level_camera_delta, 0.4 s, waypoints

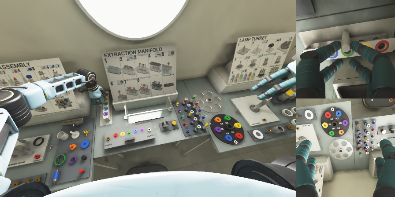R 439 300 240, 0 100 0, -100 0 -9, 112, tips 19 -66 131, 19 66 131, -19 66 131, -19 -66 131. L -307 618 410, 0 100 0, -3 0 100, 13, tips 19 15 132, 19 -14 132, -19 -12 131, -19 15 131. Base. Head -5 55. Camera 717, 0 82 57, 100 0 0

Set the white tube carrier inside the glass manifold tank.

R500500500500500500500 L499500500500500500498t500500500i500501499m500508500r500493500 B500500500 E499500
